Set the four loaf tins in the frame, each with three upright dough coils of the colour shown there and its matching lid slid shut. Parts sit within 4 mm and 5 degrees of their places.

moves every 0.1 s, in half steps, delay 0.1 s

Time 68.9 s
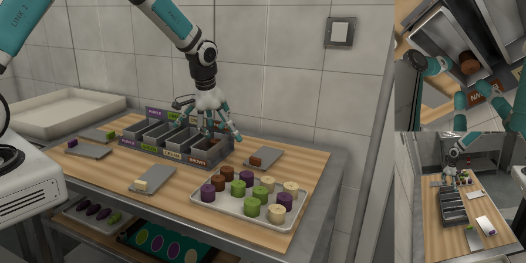C523 R511597479512598518553479582046t500469646i613463629m518525646r482525646l387463629e443475415

R529502405490500507500
R531502396490500507500
R533502392487500507500
R533502392487500507500l498499498
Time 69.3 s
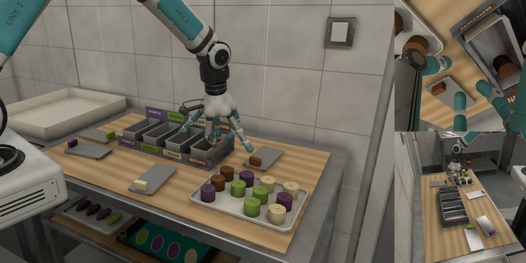C523 R516597460507599512554486583046t500469646i613463629m518525646r482525647l389464631e445473407

R531502394487500507500
R531504396487502507500
R527506409489502506500
R522506429492500506500
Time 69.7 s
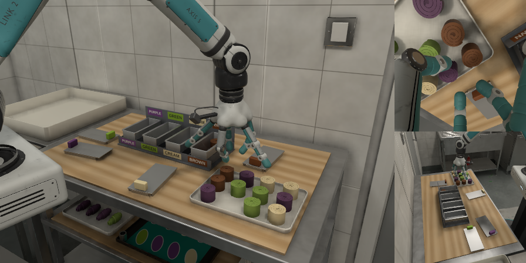C523 R521597437502600504555496584046t500469646i613463629m518525646r482525647l387463629e449473401

R516506455493500504500
R510504482
hold
R503502500
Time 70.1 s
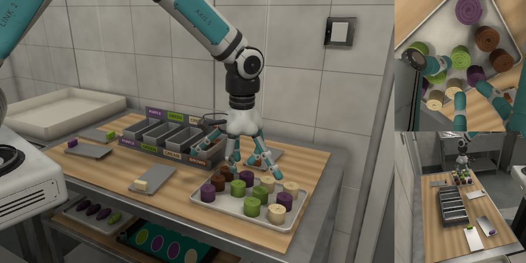C523 R524598429500600500555500584046t500469646i613463629m518525646r482525647l387463629e450474399

hold
R503516500
R503542500
R503558500
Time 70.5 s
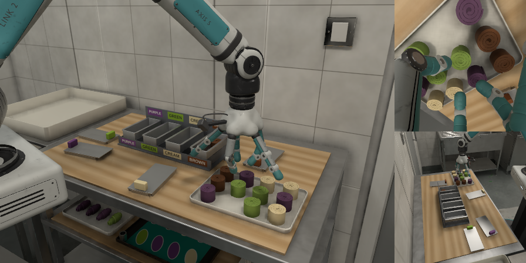C523 R524600429500600500555500584046t500469646i613463629m518525646r482525647l387463629e452475400

R506560500
R503550500t500503500m499497500r502497500
R503536500t500504500m498496500r503496500
R503522500t500504500
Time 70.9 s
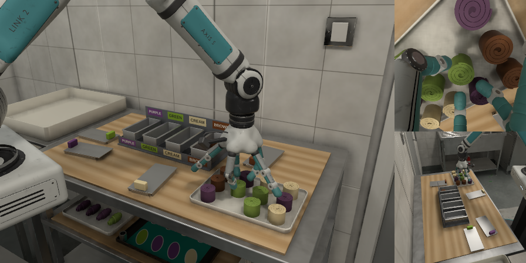C523 R524611429500600500555500584044t500470646i613463629m518524646r482524647l387463629e457480401

Rt500504500m497496500r503496500
Rt500504500m497496500r503496500
Rt500502500m497496500r503496500
Rm499499499r501499499l501500501
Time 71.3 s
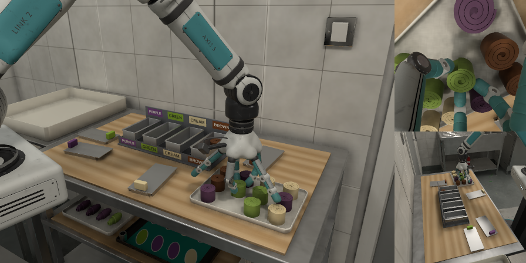C523 R524613429500600500555500584035t500474647i613463629m515521647r485520647l387463629e457480402

Rt500505498i498501502m497497498r502497498l502501502
Rt500506497i495502505m497496497r503497497l506502505
R503490500t500507497i494502505r503496498l507503506
R503470500t500506498i494502505l506502505
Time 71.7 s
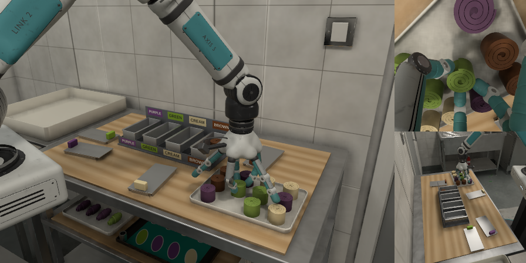C523 R524612429500600500555500584033t500475646i608465633m515520646r486519646l392465633e457480401

R501442501501500499500t500505498i494502505l506502505
R500420506504500499500i494502505l506502505
R489410520507500496500l506502504
R476412538508500494500i498500501l503501502
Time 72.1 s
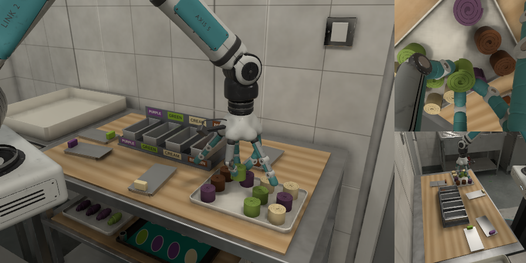C523 R523596430502600503555496584032t500476646i602467639m514520646r486519646l399467639e448472399

R462430561511500494500
R454456578511500494500l503501502
R449478590511500494500
R444492594511498494500
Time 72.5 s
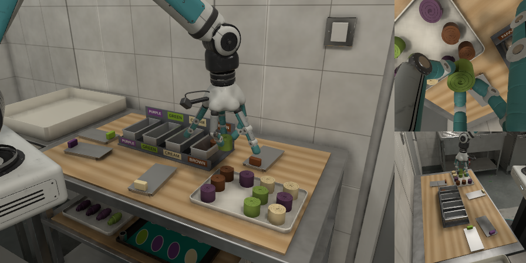C523 R513585447507599510554487583032t500476646i598468641m514520646r486519646l402468641e436466399

R443500593511498494500
R443502593511500494500
R444502594511500494500
R444502594511500494500
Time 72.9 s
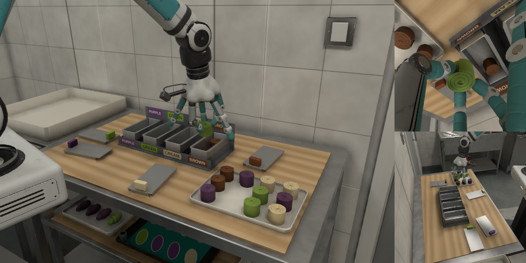C523 R500585467512598518553478582031t500476646i598468641m514520646r486519646l403469642e430464404

R443502593511500494500
R443502593513500493500
R444502594513500493500
R444502594513500496500
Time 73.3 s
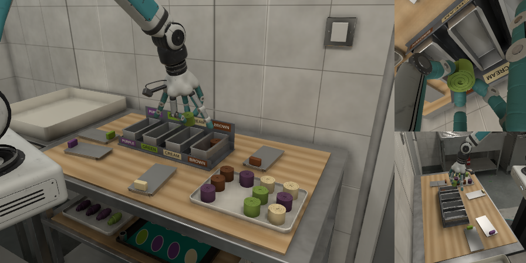C523 R488585488518595526552469580031t500476646i598468641m514520646r486519646l403469642e425464409

R444506594513498496500
R444512591511498494500
R449532584511500494500
R456556574513500493500
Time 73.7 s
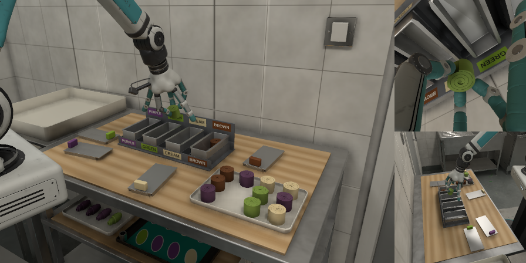C523 R475588508522592533550460577031t500476646i598468641m514519646r486518646l403469642e422467417

R471576553511500494500
R489586526
R503580508
R507562501
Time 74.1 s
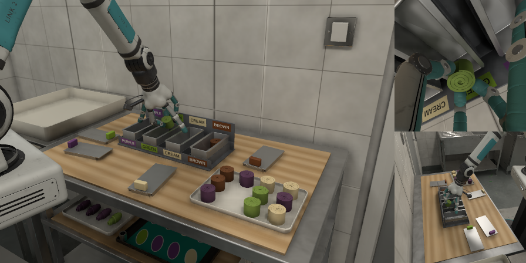C523 R471604515525589537549455575031t500476646i598468641m514519646r486518646l403469642e425475428

R506538500
hold
hold
hold
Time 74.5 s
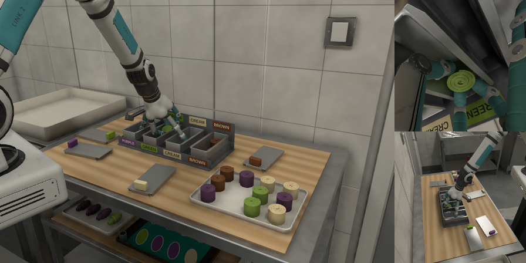C523 R471609516525589538549455575031t500476646i598468641m514519646r486518646l403469642e426477431

hold
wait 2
R507500499
hold
hold
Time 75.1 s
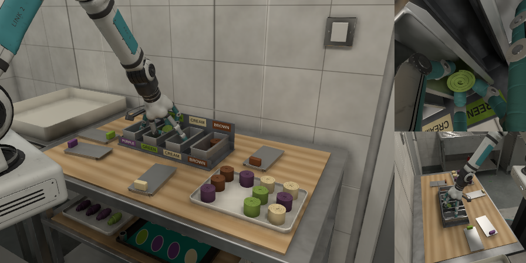C523 R472609515525589538549455575031t500476646i598468641m514519646r486518646l403469642e427477431

hold
R504506501
R504512501
R504512501
Rt500503499i503499498m499498500r502498499
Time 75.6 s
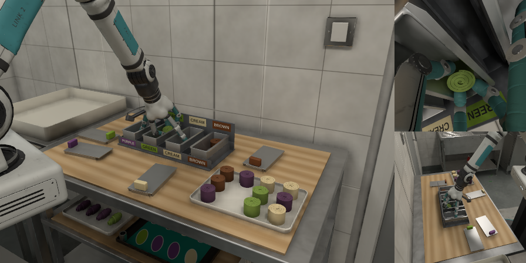C523 R472610516525589538549455575031t500476646i598468641m514519646r487519646l403469642e427478432

R506504500t500501500i501500499m500499500r501499500
R506502500500500500500t500499500i501500500m501500500r499500500
Rm501501500r499500500
Rt500499500r498501500
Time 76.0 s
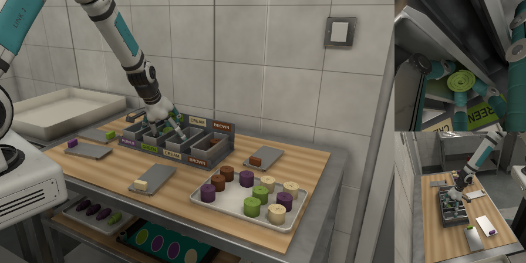C523 R472611516525589538549455575032t500475646i597468642m514520646r487519646l403469642e427478432

R504502499t500499500m501502500
Rt500498500m502503500r497503500l499500499
Ri499500501m503503500
Rr496503500
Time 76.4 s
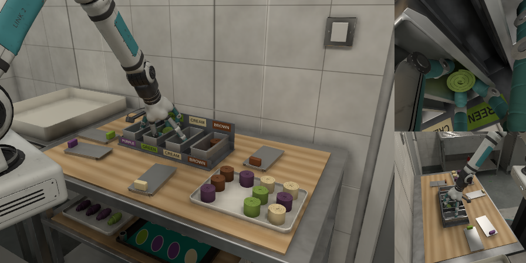C523 R472611516525589538548455575035t500473646i598468641m514522645r486520646l403469641e427478432

Ri499500500
Ri501500499m503501501r496502501
R509500506i501500499m504501501r496502502
R511500511i499500501r496501502
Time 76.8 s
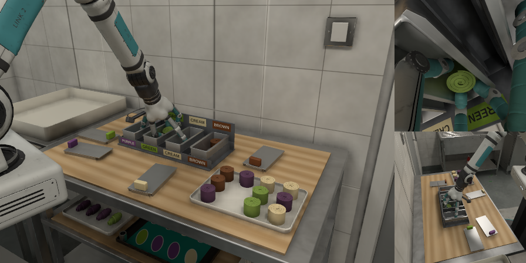C523 R472611516525589538549455575038t500473646i598468641m515523645r485522645l402469641e427478432

R513498513m504501501r496501502
R510494510m504501501r496501501
R507486504i501500499m504501501r496501501
R504478501
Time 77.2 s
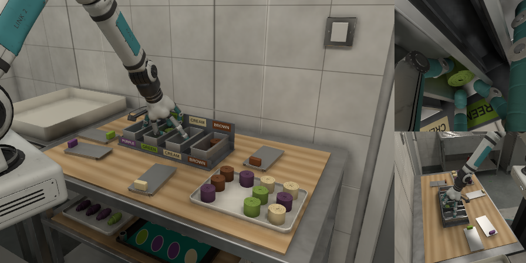C523 R473610518525589538549455575040t500472646i596468642m517523646r483522647l402469641e427478432

R501472496m501500500r498500500
R500468492499500501500i504499497m498499500r501499500l499499500
R497466486490500507500t500499500i509497494m498500500r502500499l492497495
R493468479480500514500i514496490l490496492
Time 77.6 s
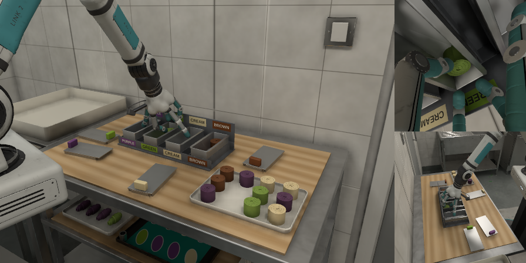C523 R472602516523591535549458576041t500472646i596469643m518523646r482522647l399467639e425475428

R490470479475500517500i512496492r501501500l490497492
R488476480476500516500i506498495l493498494
R494486489485500510500i508498493l493498494
R500496494i507498494
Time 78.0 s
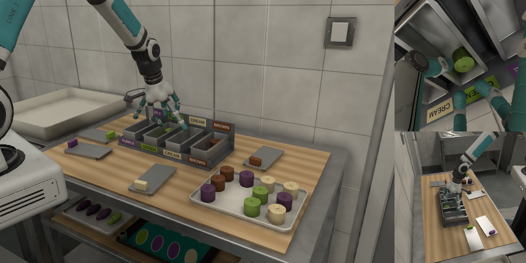C523 R470597512514597522553474581041t500472646i606465635m517523646r483523647l390464632e425473427

hold
hold
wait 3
R501504501
hold
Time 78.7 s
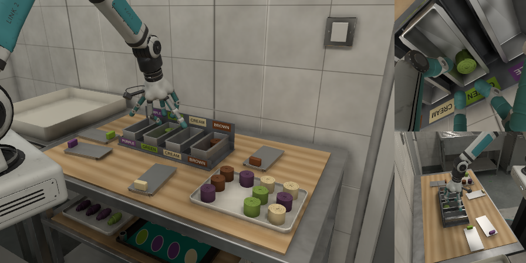C523 R469597512513597521553475581041t500472646i612464630m517523646r483523647l388463630e425474427

hold
hold
R511500477499500501500t500497500m501502500r499502500
R521500456497500503500
R532500430496500504500
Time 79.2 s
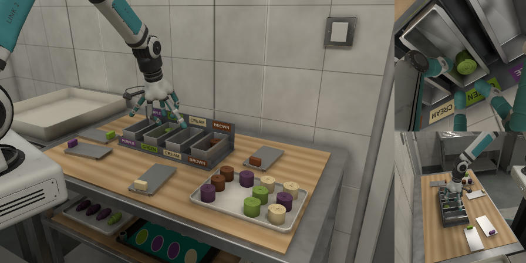C523 R470597509513597520553476581043t500470646i612464630m517524646r482524647l388463630e426472425

R539502415493500504500
R543502405493500504500
R544504401493500504500
R546502396493500504500
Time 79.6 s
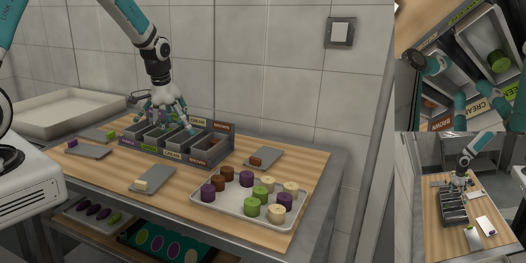C523 R478597490510598516554481582046t500469646i612464630m518525646r482525647l388463630e428468416

R546502396490500504500
R546502396490500504500
R546502399492500506500
R544502398493500504500
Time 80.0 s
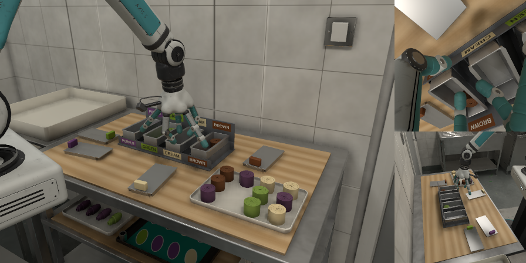C523 R487597467507599510554488583046t500469646i612464630m518525646r482525647l388463630e431466408

R544502398492500503500
R546502396490500504500
R547502398492500506500
R544502401493500504500
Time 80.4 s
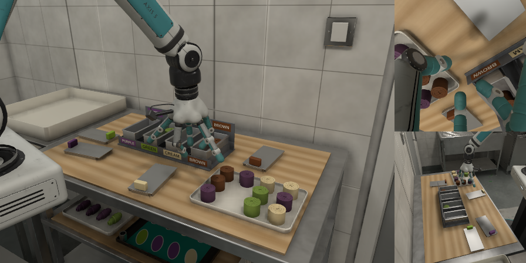C523 R495597445503600505554494584046t500469646i612464630m518525646r482525647l388463630e434465400

R541504406492500503500
R533506423492500503500
R528508443494500503500
R515506470
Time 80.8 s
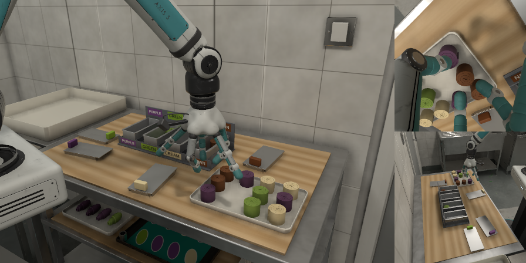C523 R503598427500600501554499584046t500469646i612464630m518525646r482525647l388463630e437465395

R507502490
hold
hold
R504530501
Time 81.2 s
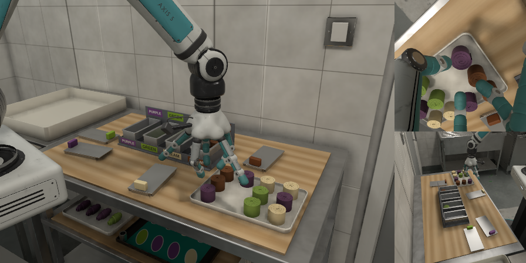C523 R504598424500600500554500584046t500469646i612464630m518525646r482525647l388463630e437465395

R503554503
R503562503
R503554503t500501500r501498500
R503544500t500504500m498497500r503496500
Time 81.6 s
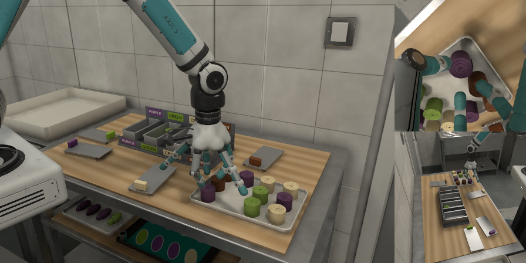C523 R504609425500600500554500584046t500469646i612464630m518525646r482525647l388463630e444470398

R503530500r503496500
R503516500t500504501r503496500
Rt500504501m498497501r503496500
Rt500505500m498497501r503496500
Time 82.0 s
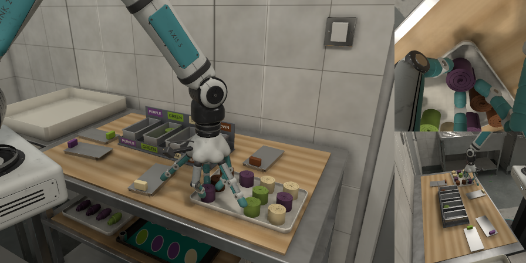C523 R504613424500600500554500584037t500473647i612464630m516522646r485521647l388463630e447471399

Rt500501499m497496500r500499499
Rt500504498m498498498r502497498
Rt500508497i497501503m497496497r504495497l503501503
R503498500i494502505m498497498l506502505
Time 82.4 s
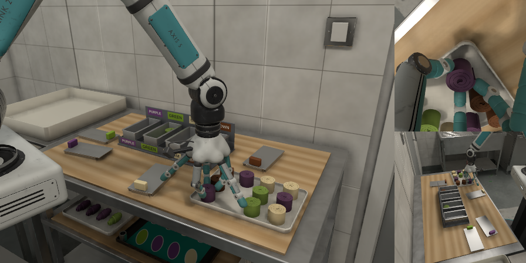C523 R504613425500600500554500584034t500474647i612464630m515521647r485520647l388463630e447471399

R503480500t500506497i494502505l507502506
R503456500i494502505r503495498l506502505
R500430503501500499500i494502505m497496498l506502505
R496414513506500497500t500505498i494502505l505502504
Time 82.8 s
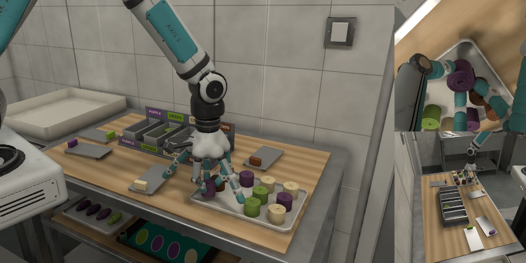C523 R504604425501600501554499584032t500476646i605466636m515521646r487519646l396466637e441467397

R482414536507500496500
R472426560510500496500i499500500l501500500
R463452581510500496500
R456476591510500496500l501500501
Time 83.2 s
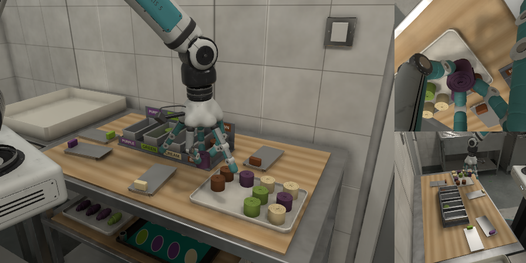C523 R499589434505600506554492584032t500476646i600468640m515520646r487519646l399467639e427461394

R450492597510500496500l505502503
R452498598511500494500l504501503
R452502598511500494500l501500500
R452502598511500494500r502497498l501500500
